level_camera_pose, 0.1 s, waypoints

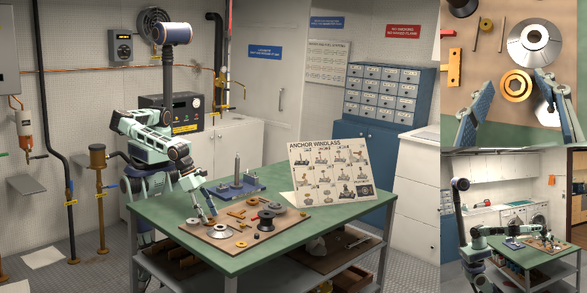R -25 732 1557, 45 86 -22, -44 0 -90, 72. Base. Camera 1640, 1 28 96, 100 -3 0
R494683639545586478456500410072 B500500500

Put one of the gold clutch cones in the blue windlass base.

R494686639545586477456500410072
